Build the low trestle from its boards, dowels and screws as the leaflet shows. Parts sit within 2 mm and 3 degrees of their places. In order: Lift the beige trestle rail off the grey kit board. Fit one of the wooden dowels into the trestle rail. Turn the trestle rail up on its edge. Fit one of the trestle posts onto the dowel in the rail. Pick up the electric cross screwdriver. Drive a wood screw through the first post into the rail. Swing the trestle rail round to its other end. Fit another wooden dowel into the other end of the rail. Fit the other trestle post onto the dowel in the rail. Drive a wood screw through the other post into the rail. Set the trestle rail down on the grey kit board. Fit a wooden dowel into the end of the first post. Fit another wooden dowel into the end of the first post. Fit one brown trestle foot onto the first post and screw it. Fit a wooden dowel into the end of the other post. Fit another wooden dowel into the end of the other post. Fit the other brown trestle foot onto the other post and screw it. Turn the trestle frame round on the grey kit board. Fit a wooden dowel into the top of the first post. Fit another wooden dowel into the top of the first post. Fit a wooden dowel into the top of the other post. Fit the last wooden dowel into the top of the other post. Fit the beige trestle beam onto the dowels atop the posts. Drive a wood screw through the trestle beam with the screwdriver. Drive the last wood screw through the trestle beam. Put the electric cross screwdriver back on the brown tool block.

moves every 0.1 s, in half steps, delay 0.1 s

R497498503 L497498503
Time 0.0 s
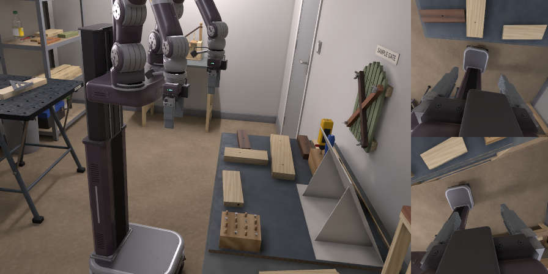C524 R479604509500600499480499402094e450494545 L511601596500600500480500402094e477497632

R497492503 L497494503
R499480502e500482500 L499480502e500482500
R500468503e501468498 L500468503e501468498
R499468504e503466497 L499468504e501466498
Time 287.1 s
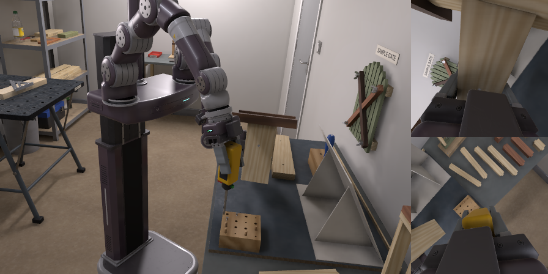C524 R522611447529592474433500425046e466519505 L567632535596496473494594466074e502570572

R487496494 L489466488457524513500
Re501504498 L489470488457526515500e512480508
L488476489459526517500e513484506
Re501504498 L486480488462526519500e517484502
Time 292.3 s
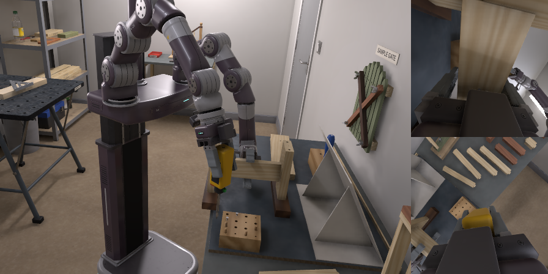C524 R518611443529592472431500428046e464519504 L545651514491500400500400500094e533586585

hold
hold
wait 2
L497496503
hold
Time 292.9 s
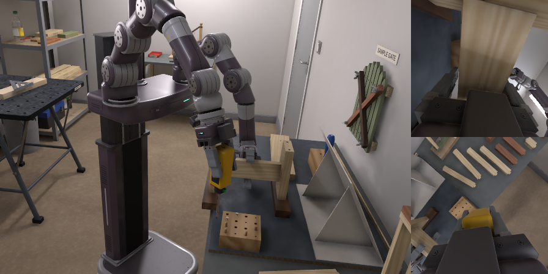C524 R518611443529592472431500428046e464519504 L545651514491500400500400500094e533587585

hold
hold
L499498502500500500460
L499498502500500500460
L497498503500500500460
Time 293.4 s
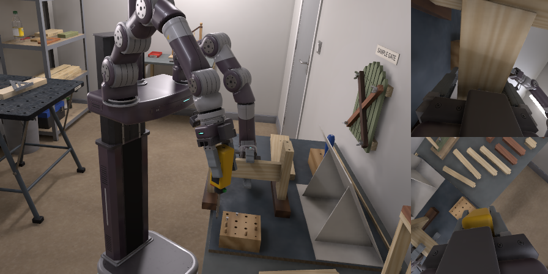C524 R518611443529592472431500428046e464519504 L545651514491500400500400500076e533586585

L499498504500500500490
L499498504500500500490
L499498504500500500490
hold
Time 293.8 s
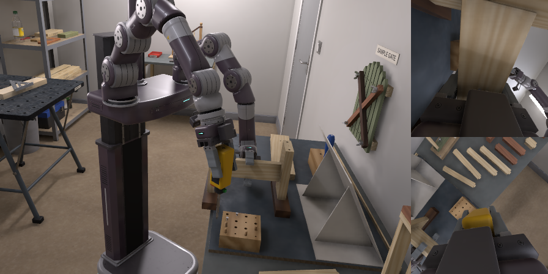C524 R518611443529592472431500428046e464519504 L545651514491500400500400500074e533586585

hold
hold
hold
L502488504
L506482502
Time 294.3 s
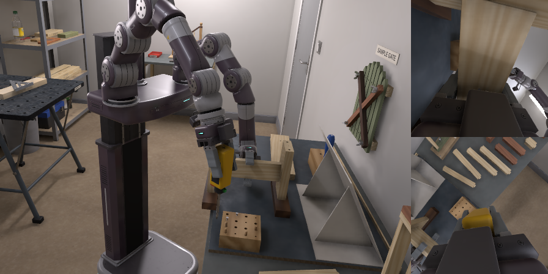C524 R518611443529592472431500428046e464519504 L545651514491500400500400500074e533586585

L520480499
L528486498
L528494501
L523500501
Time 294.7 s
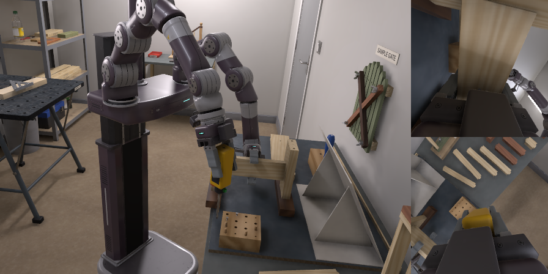C524 R518611443529592472431500428046e464519504 L549649513491500400500400500074e535585586

L513506501
L502508501
L497504503
hold
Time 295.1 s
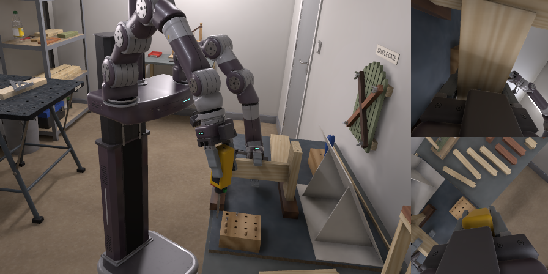C524 R518611443529592472431500428046e464519504 L552651513491500400500400500074e536588586

hold
hold
L497498503
L497498503500500500520
hold
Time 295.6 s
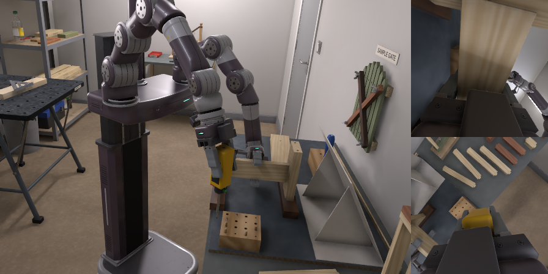C524 R518611443529592472431500428046e464519504 L552651513491500400500400500074e536588586

R497494503
hold
hold
hold
L502496528
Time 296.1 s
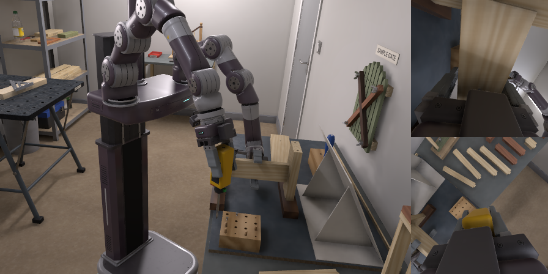C524 R518611443529592472431500428046e464519504 L552651513491500400500400500094e536588586

L504496556
L506496569
L507498570
L509496572
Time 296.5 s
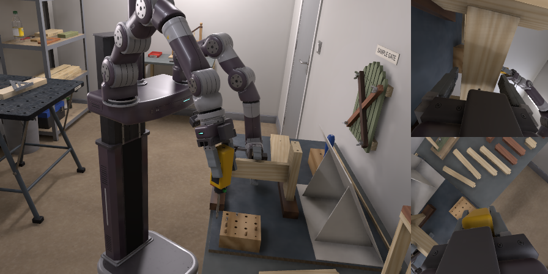C524 R518611443529592473431500428046e464519504 L552651522491500400500400500094e538586592

L513492573503498500500
L532476576514492496500
L546462578525484496491
L548460569537474495500
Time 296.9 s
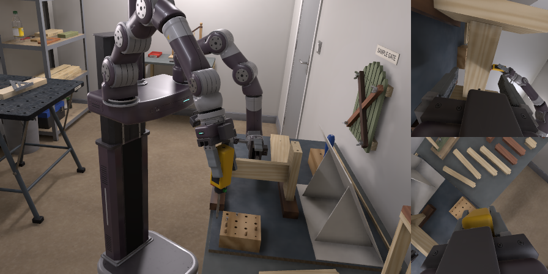C524 R518611443529592473431500428046e464519504 L556649537494505400499400496094e542581602

L542466553546466496487
L535474539549462498500
L527478529550460501487
L524484524547458507500
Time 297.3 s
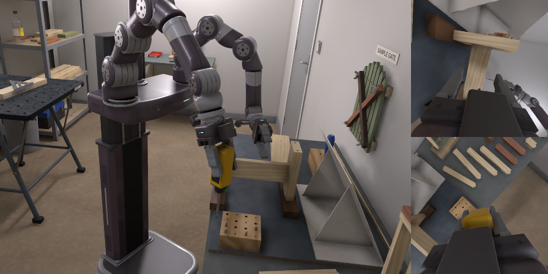C524 R518611444529592472431500428046e464519504 L565642549517534407501406466072e539557608

L518486522546456511486e433418476
L514488518545456516500
L509490514542456519487
L505494510540456524500
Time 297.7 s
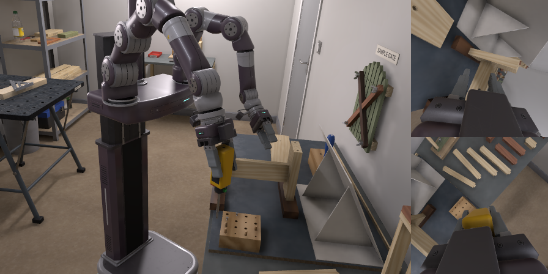C524 R518611443529592472431500428046e464519504 L570639554538563432522423441045e526539604

L500496506537456527490
L493500502535456533500
Re502500501 L486504495534458538500e469514481
L478508489531462541500e490528472
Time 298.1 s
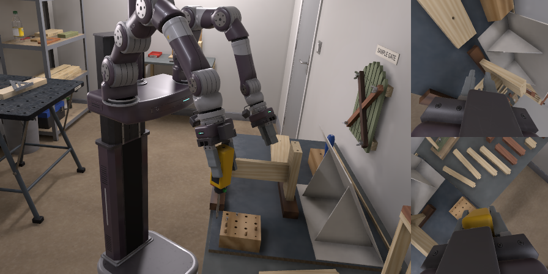C524 R518611443529592472431500428046e464519504 L570639555540585465555447435022e518531597

L473514482530464542500e516528455
L464532468527468545500e537538437
L458548457523474544497e540556431
Re500500500 L455556455513484533497e527564442
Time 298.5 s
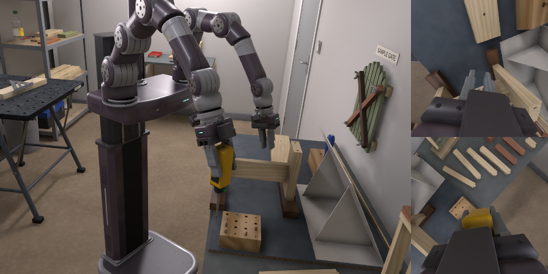C524 R518611443529592472431500428046e464519504 L565643550517598492582482446022e520538588

L459554459507492519497
L474534478503496508500
L488512495
hold
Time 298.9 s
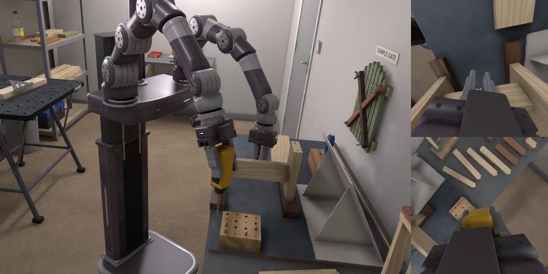C524 R518611443529592472431500428046e464519504 L558653541500600501588500453019e524549579

hold
hold
hold
hold
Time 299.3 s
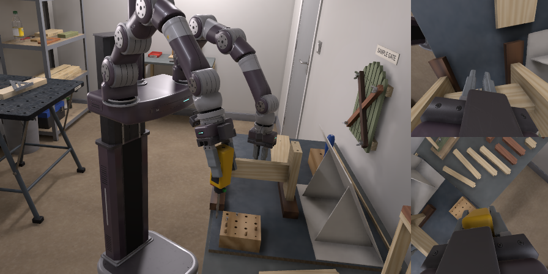C524 R518611443529592472431500428046e464519504 L558653541500600500588500453019e524549579

hold
L499496504
R499488504e503496500 L499488504e502494501
R499474504e503482500 L500476503e502482501
R499458504e502468501 L500462503e501468498
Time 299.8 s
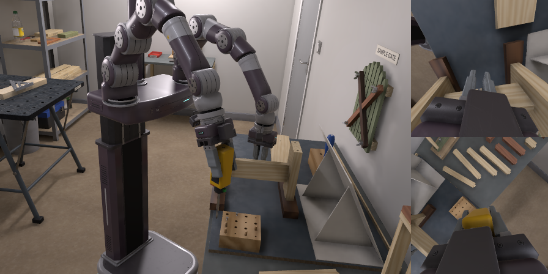C524 R518611443529592472431500428046e464518504 L558653541500600500588500453019e523548579

R497446503e500460503 L499450502e500456500
R497448503e499462502 L497452503e500458500
R497456503e503466500 L497460503e500466500
R500464503e504468498 L500466503e503470500
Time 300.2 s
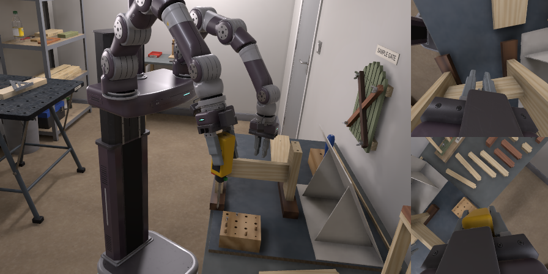C524 R518601443529592472431500428046e464510505 L557644541500600500588500453019e523540579

R500462503e504466498 L500464503e503468500
R500458503e503464500 L500462503e501464498
R499458504e503464500 L497460503e501464498
R497460503e503466500 L497462503e501466498
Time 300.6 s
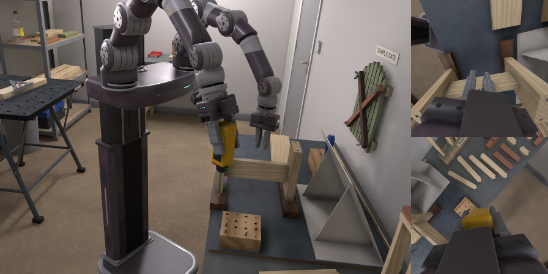C524 R518594443529592472431500428046e464503505 L558636541500600500588500453019e523532579

R496462505e501466498 L499464504e501468498
R497460503e503466500 L500464503e503468500
R500464503e504468498 L500466503e503470497
R500474503e507474495 L499476502e504476495
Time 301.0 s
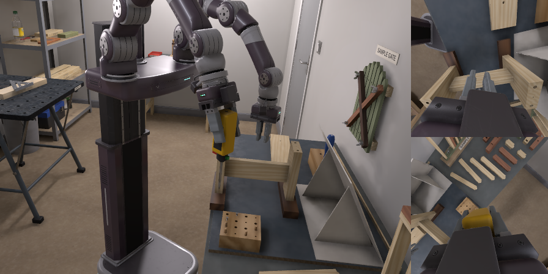C524 R518586443529592472431500428046e464495504 L558629541500600500588500453019e523525579

R499488504
hold
L499500504
hold
